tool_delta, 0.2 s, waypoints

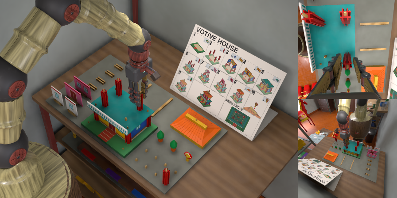R -36 1281 1151, 0 100 0, 67 0 75, 32. Base. Camera 1461, 0 75 66, 100 0 0

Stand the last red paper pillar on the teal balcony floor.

R500500500500500500501 B500500500
